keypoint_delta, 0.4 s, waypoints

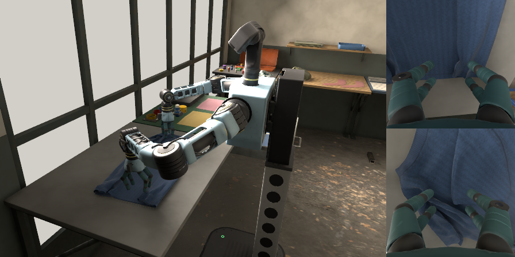R -127 709 1528, 2 100 -5, 28 -5 -96, 59, tips 19 -38 131, 19 37 131, -19 38 131, -19 -38 131. L -207 716 1024, 10 99 -3, 94 -11 -32, 59, tips 19 38 131, 19 -37 131, -19 -37 131, -19 38 131. Base. Camera 1512, 1 40 91, 100 -3 0

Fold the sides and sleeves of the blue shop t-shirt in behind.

R484497482491497495503504525t500504501i500496500m500496500r500504500 L476497521488502506516499496t500493500i500505501m500506500r500494500 B500500500
